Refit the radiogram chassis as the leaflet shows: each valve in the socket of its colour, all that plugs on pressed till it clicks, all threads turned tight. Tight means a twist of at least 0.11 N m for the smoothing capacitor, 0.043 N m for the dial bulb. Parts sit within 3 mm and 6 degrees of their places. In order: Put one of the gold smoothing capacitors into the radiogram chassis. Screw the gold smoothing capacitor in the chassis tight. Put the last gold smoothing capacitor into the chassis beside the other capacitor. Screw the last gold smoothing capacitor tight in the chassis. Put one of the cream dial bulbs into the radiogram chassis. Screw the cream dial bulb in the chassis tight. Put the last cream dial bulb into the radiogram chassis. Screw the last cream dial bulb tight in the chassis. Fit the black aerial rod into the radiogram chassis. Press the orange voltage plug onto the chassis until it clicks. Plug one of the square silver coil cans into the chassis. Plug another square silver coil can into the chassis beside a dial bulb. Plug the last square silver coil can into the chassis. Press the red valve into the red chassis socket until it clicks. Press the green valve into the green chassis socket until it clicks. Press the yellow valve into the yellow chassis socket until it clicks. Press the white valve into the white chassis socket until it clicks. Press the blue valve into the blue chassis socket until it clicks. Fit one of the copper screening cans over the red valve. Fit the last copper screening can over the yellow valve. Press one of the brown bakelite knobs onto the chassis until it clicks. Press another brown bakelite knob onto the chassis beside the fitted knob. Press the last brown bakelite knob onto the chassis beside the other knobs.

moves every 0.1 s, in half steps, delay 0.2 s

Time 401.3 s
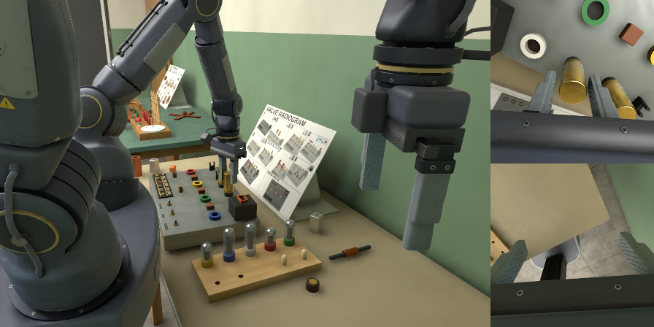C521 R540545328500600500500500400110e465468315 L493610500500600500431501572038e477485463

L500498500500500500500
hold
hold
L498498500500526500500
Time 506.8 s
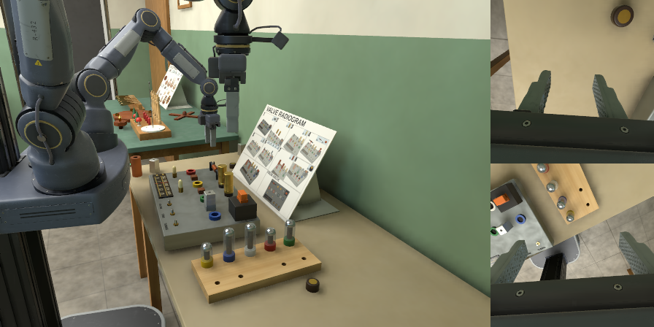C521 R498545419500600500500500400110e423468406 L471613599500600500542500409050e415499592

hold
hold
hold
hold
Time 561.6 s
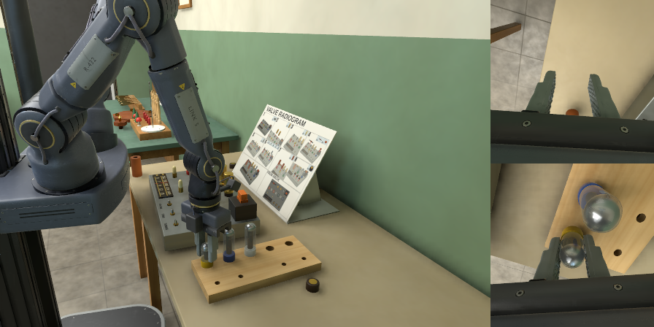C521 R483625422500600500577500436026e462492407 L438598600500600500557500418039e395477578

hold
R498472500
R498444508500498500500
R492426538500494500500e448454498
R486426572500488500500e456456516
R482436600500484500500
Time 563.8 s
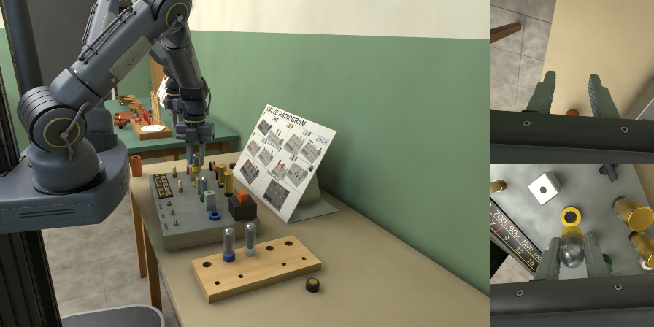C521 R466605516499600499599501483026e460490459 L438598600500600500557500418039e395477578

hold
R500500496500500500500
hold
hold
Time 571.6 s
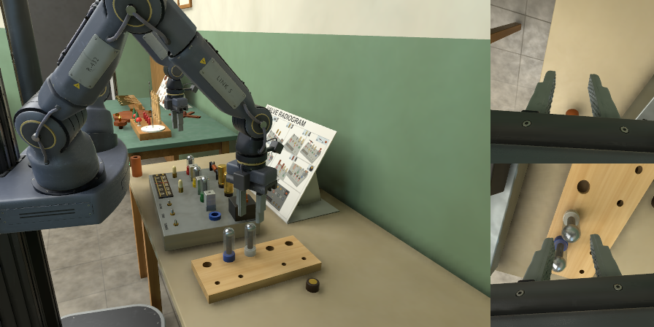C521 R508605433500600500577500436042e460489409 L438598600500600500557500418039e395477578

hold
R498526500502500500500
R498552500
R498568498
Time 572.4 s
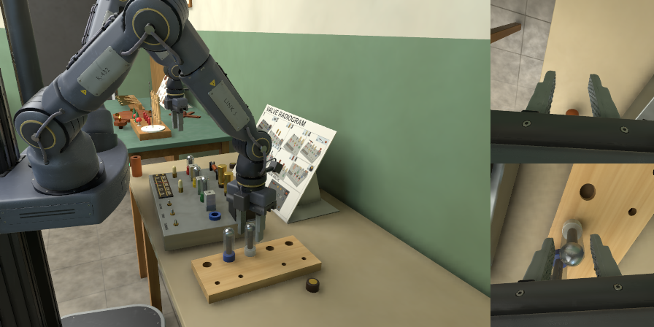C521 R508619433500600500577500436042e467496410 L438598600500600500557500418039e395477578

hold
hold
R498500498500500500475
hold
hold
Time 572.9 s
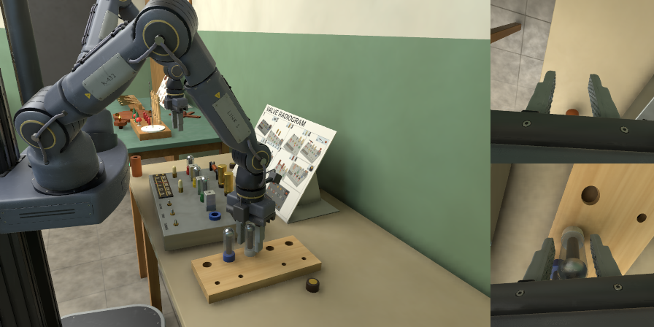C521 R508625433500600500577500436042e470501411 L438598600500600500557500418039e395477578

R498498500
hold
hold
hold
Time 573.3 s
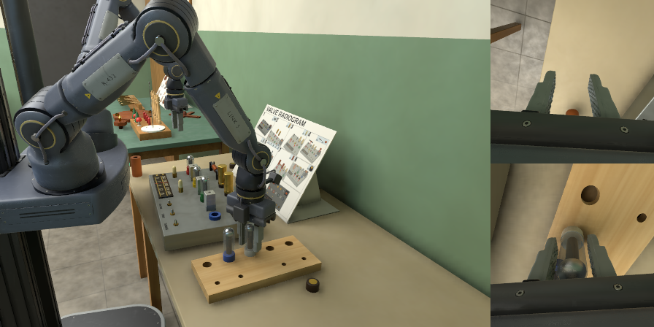C521 R508625433500600500577500436028e470501411 L438598600500600500557500418039e395477578

hold
R500470500
R498440506500498500500
R492414532500486500500
R486410560500474500500
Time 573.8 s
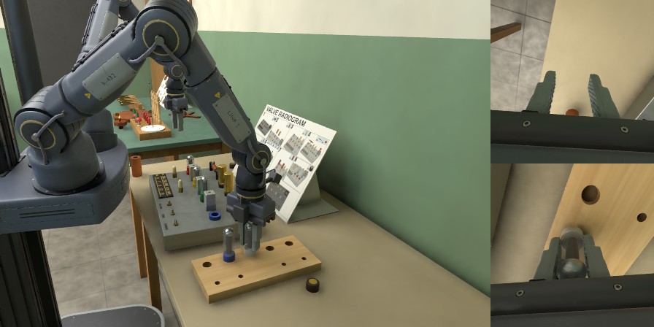C521 R508623433500600500577500436026e469500411 L438598600500600500557500418039e395477578

R482410584500464500500
R478420598500458500500
R476432606500454500500
R476442614500450500500
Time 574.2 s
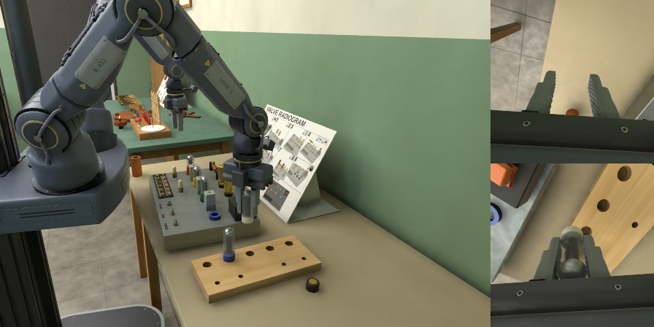C521 R506605444500600500587500450026e461489413 L438598600500600500557500418039e395477578

R476472618500448500500
R476504620500448500500
R478546602500456500500e548544560
R484576574502468500500
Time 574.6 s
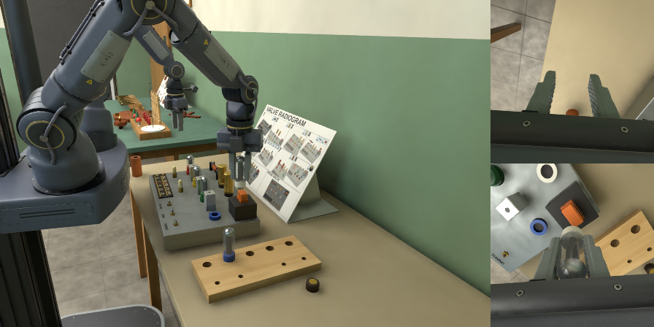C521 R501594468500600500599500483026e461486422 L438598600500600500557500418039e395477578

R490578542502482500500
R494562518502492500500
R498532502
R498510498
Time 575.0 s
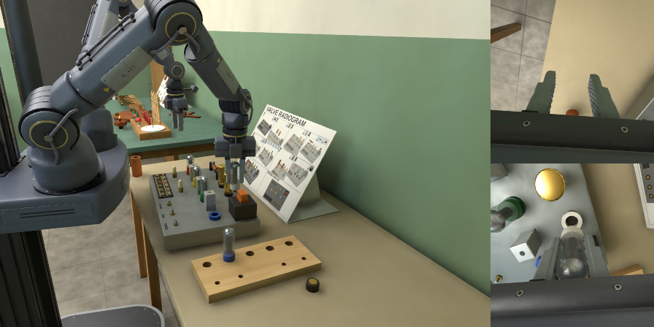C521 R498607485499600500600501508026e470495434 L438598600500600500557500418039e395477578

hold
hold
hold
hold
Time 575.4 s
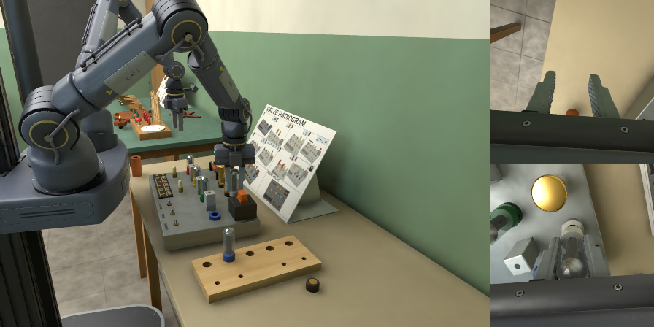C521 R498611486500600500600500509026e472498435 L438598600500600500557500418039e394477578

hold
hold
R500500496
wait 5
R498502500
R498506500
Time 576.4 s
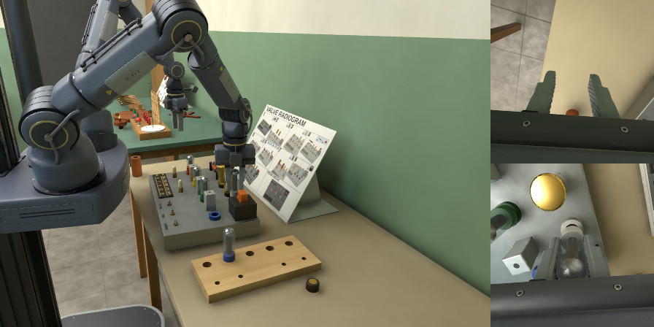C521 R498611485500600500600500509026e472498435 L438598600500600500557500418039e395477578

R498508498
R498510498500498498500
R498510498
R498510498500500500500
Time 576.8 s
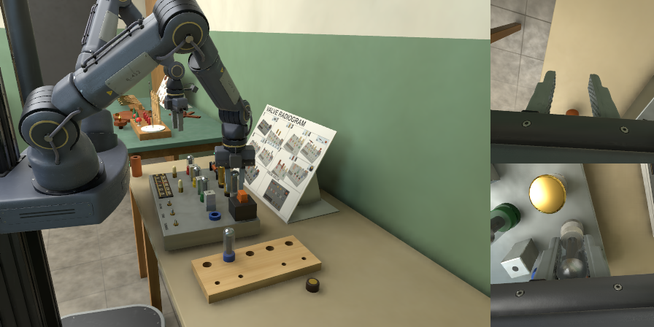C521 R498612485500600500600500509026e472498435 L438598600500600500557500418039e395477578

R500510498
R498510498
R498508498
R498498498
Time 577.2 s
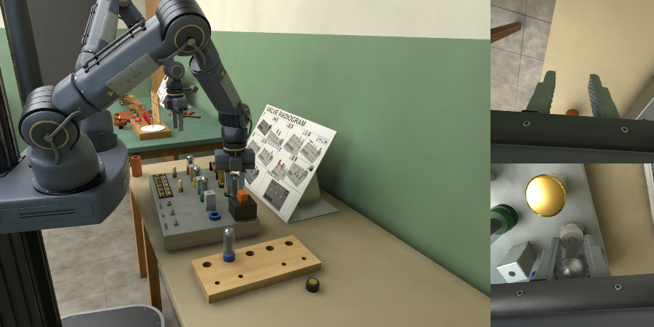C521 R498615485500600500600500509026e473500436 L438598600500600500557500418039e395477578

hold
hold
hold
hold
hold
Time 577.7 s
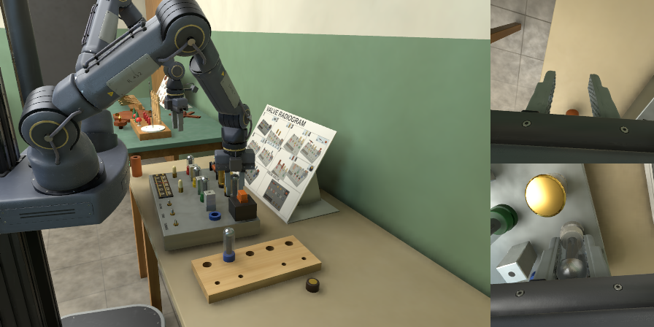C521 R498615485500600500600500509026e473500436 L438598600500600500557500418039e395477578

R498506498
R498510498
R498516498
R498518498
hold
R498516498
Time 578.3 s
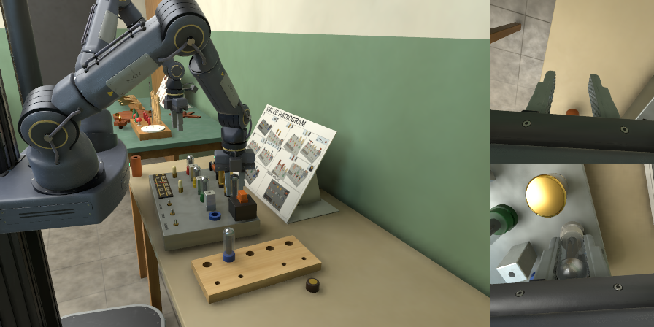C521 R498615485500600500600500509026e473500437 L438598600500600500557500418039e395477578

R498512498
R498506498
R498500498
R498496498
hold
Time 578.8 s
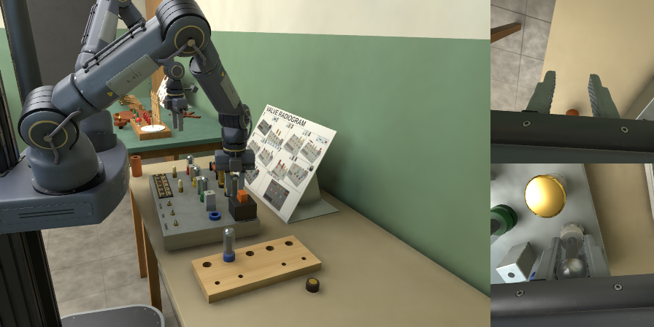C521 R498615485500600500600500509026e473500437 L438598600500600500557500418039e395477578

hold
R498496498500500500512
hold
hold
hold
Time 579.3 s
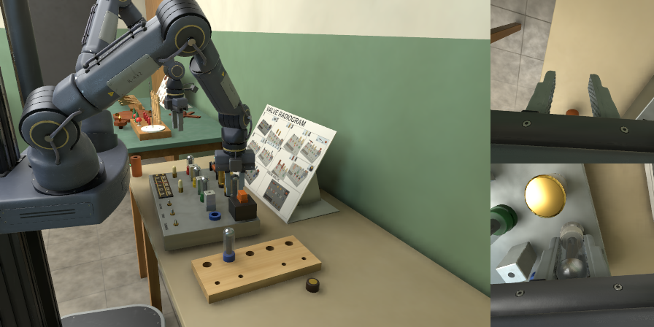C521 R498615485500600500600500509026e473500437 L438598600500600500557500418039e394477578

hold
hold
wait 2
R498472498
R498442498
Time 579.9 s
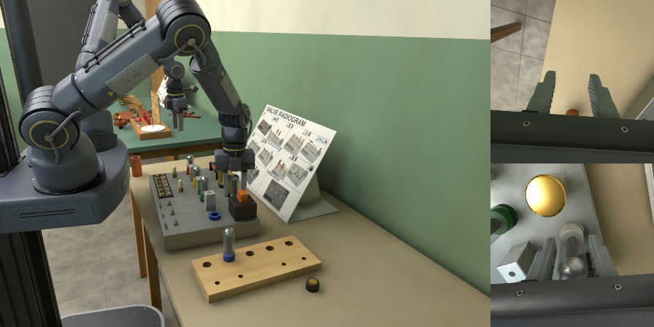C521 R498615485500600500600500509038e473500436 L438598600500600500557500418039e395477578

R498410494
R498400480500504500503
R496430440500512500500
R494478398500520500500
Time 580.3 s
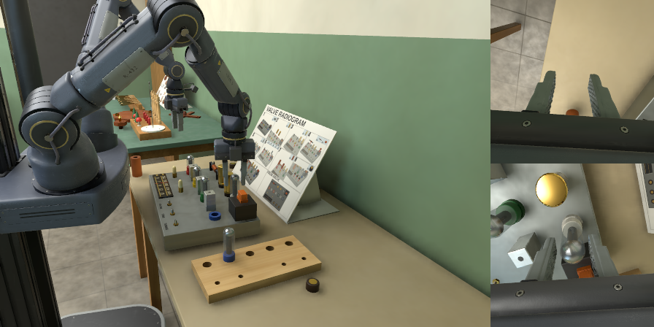C521 R498604485500600500600500509038e469494433 L438598600500600500557500418039e394477578

R494512374500522500500
R494522374500522500500
R494526372500524502500
R494526376500526502500
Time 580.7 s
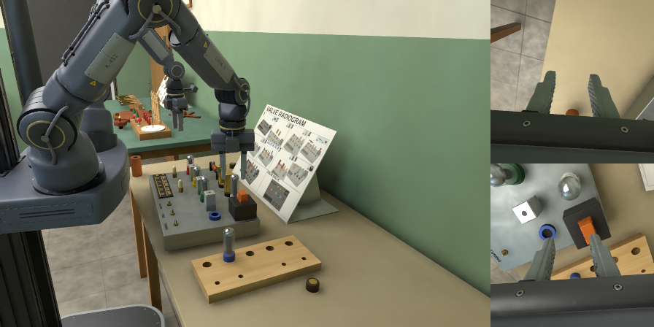C521 R497596468501600500600499498041e460486421 L438598600500600500557500418039e395477578

R494524380500524500500
R494522388498520500500
R494518410498516500500
R496512438500512500500
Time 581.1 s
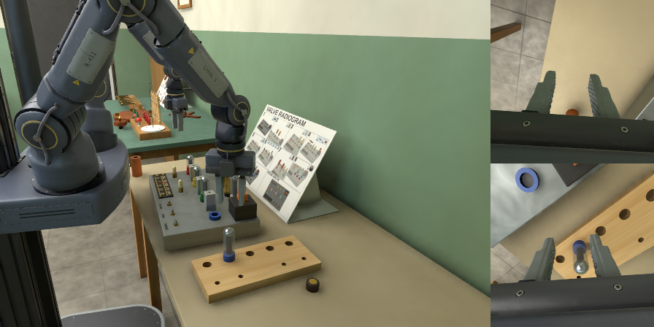C521 R496602442500600501598500480041e455485409 L438598600500600500557500418039e395477578

R496506468
hold
hold
hold
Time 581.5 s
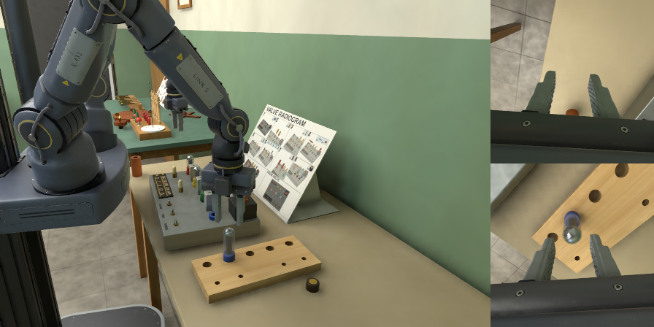C521 R495605427500600501596500471041e453485403 L438598600500600500557500418039e395477578

hold
hold
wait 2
R498524502
R498550502
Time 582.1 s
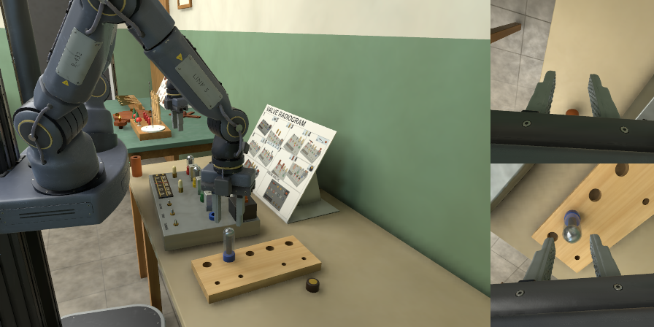C521 R495605427500600500596500471041e453485403 L438598600500600500557500418039e395477578

R498568502
R500568500e544542506
R498562498e540540506
R498550498e532534506
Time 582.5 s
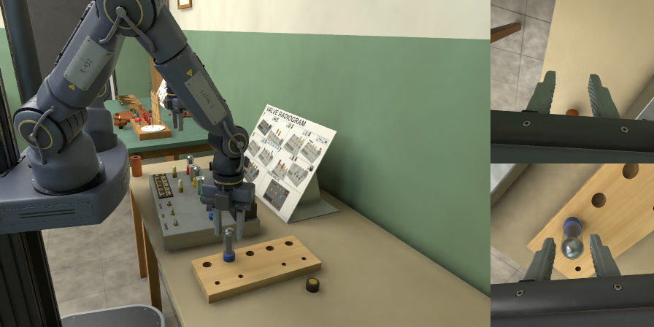C521 R495616428500600500596500471041e459490404 L438598600500600500557500418039e395477578

R498528500e518518506
Re508508504
hold
R498498498500500498476
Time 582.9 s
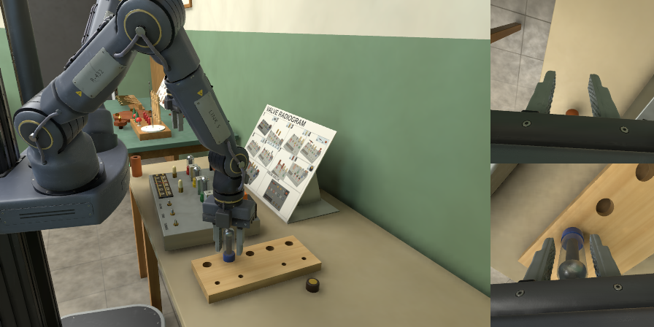C521 R495625428500600500596500471041e465497405 L438598600500600500557500418039e394477578

hold
R500498500
hold
hold
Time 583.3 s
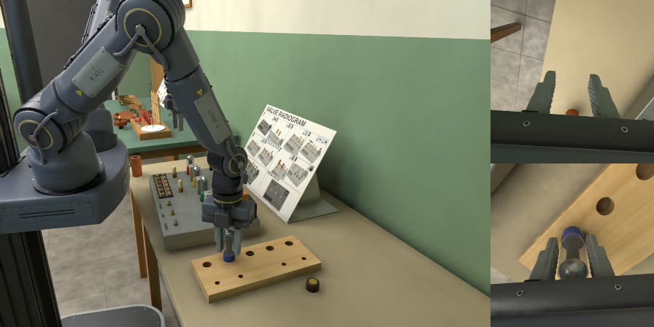C521 R495625428500600500596500471027e465497406 L438598600500600500557500418039e395477578

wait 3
R498472500
R496444508
R486430538
R474434574
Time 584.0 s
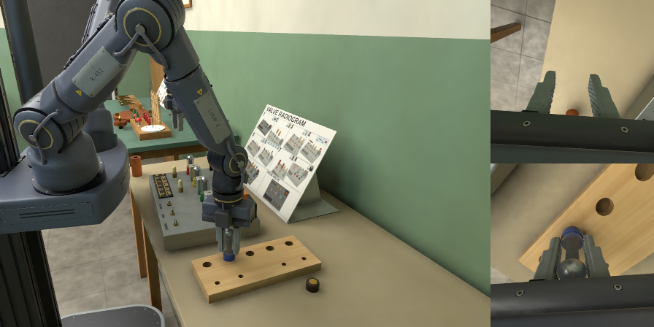C521 R495624428500600500596500471026e464496405 L438598600500600500557500418039e395477578

R468446602
R466464612500502502500
R464476614
R466486606
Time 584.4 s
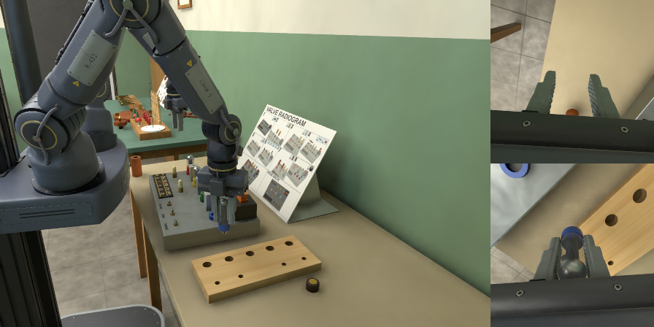C521 R491610442501600500596499471026e458486412 L438598600500600500557500418039e395477578

R474508576
R486528540
R496524512
R498510502
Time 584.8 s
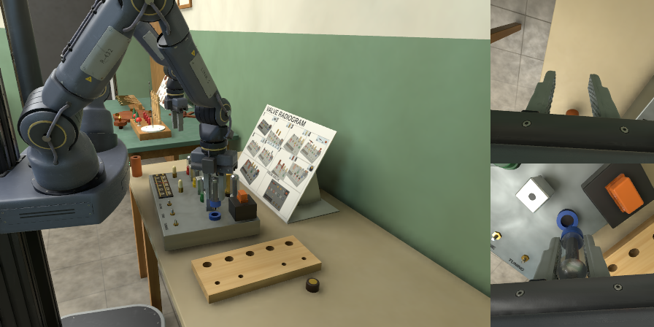C521 R485607463500600500596500470026e460485425 L438598600500600500557500418039e395477578

R498500498
hold
hold
hold
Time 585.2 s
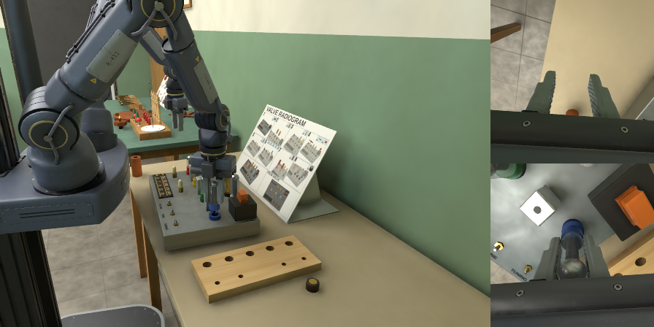C521 R484611465500600500596500471026e462487427 L438598600500600500557500418039e395477578

R500500498
R500504498e506506496
R500506498e508508498
R498508498e508508502
R498510498
R498510498
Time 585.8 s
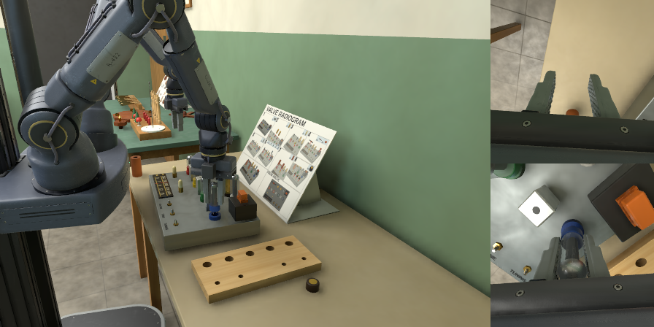C521 R485612465500600500596500471026e463488427 L438598600500600500557500418039e395477578

R500510498
R500510498
R498510498
R498508498
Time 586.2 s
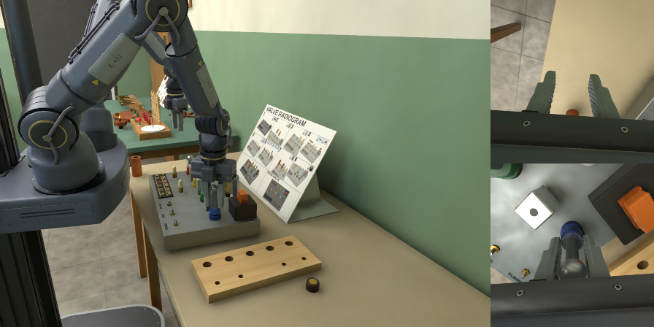C521 R485614465500600500596500471026e464489428 L438598600500600500557500418039e395477578

R498498498
hold
hold
hold
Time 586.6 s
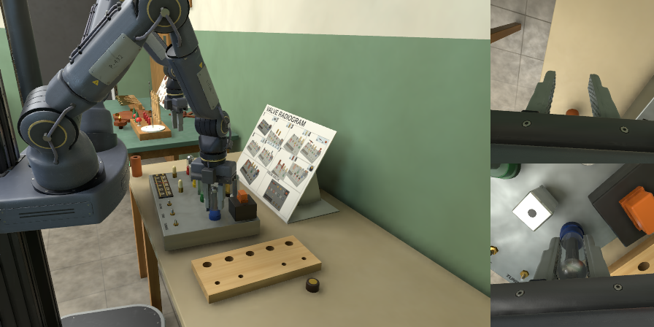C521 R485615464500600500596500471026e465489428 L438598600500600500557500418039e395477578

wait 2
R498504500
R498510500
R498514500
R500516500500500500500
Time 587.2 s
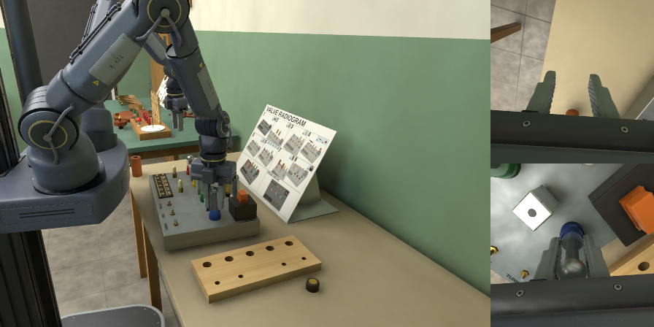C521 R485615464500600500596500471026e465489428 L438598600500600500557500418039e395477578

hold
hold
R500510498
R500504498
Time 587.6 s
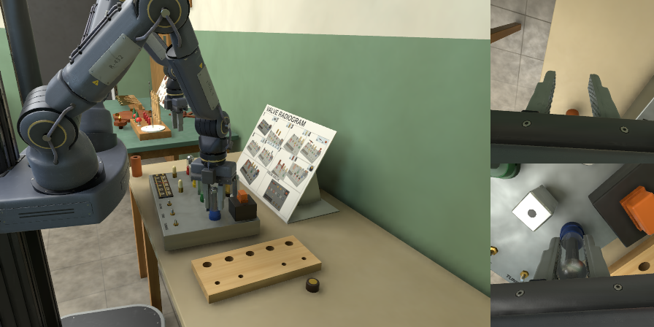C521 R485615464500600500596500471026e465490429 L438598600500600500557500418039e395477578

R500500500
R500496500
hold
hold
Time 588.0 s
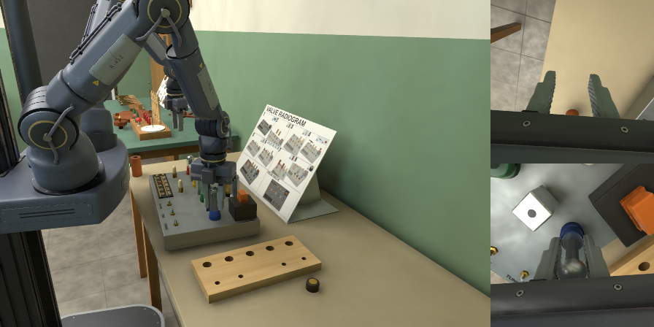C521 R485615464500600500596500470026e465489429 L438598600500600500557500418039e395477578

R500496500500500500512
hold
hold
hold
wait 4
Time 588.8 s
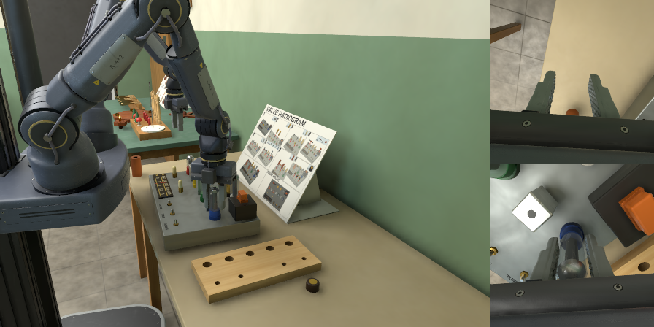C521 R485615465500600500596500470038e465489429 L438598600500600500557500418039e395477578

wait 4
R496500496
hold
hold
hold
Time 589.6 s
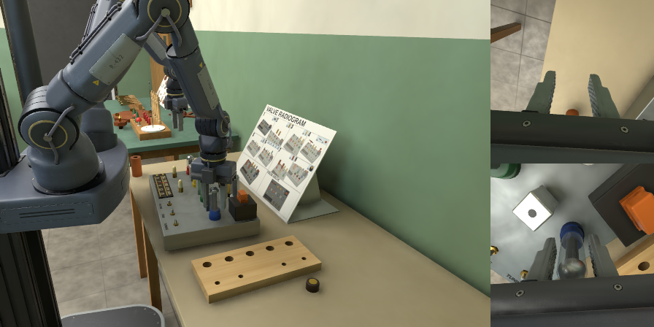C521 R484615464500600500596500470038e465489429 L438598600500600500557500418039e395477578

R500470498 L472508476498494504519
R500436498 L442518452494488508500
R498404498 L412526428490482512500
R496392498 L396532414486478516500
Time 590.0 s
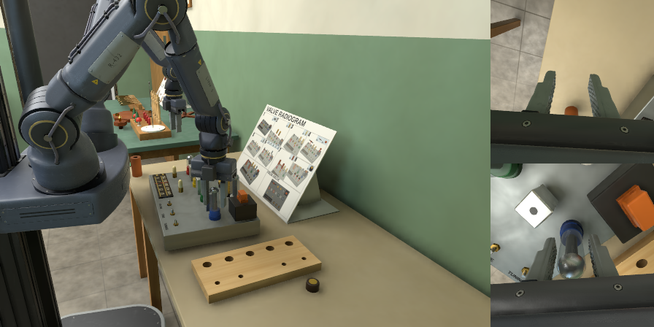C521 R485611464500600500596500470038e463488427 L434599597498600499560500420039e394477578

R496404500 L390536408484476516500
R498432500 L394534410484478516500
R500464500 L414526426488482512500
L440518446490486508500
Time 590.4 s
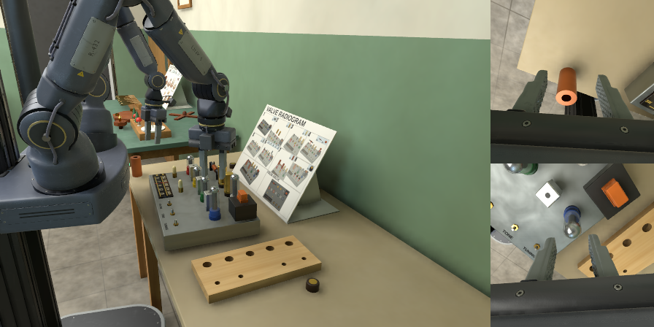C521 R484592464500600500595500470038e451478420 L416605582490599489570500429058e392475576

L466510470
L488502490498498502500
hold
hold
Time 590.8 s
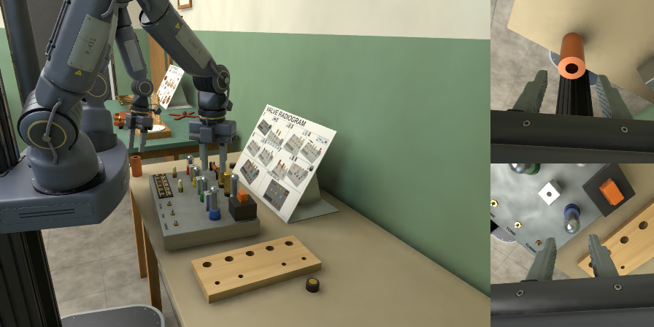C521 R485588464500600500596500470038e448477418 L403610570485597481577499437058e393477578

L496528498
L494556494
L494564492
R498498500 L494556494
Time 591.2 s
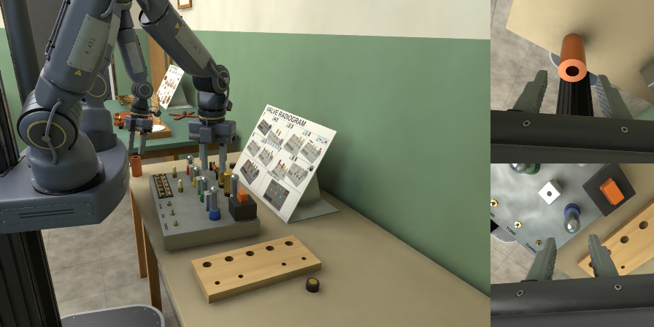C521 R484588464500600500596500470038e448477418 L402613570485597481577500437058e395478580

L494534496
hold
hold
L498498498500500500470
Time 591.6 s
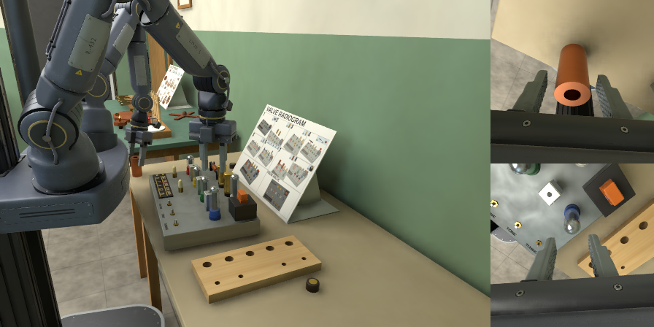C521 R484588464500600500596500470038e448477418 L401623569485597481577500437058e406488588

hold
hold
hold
hold
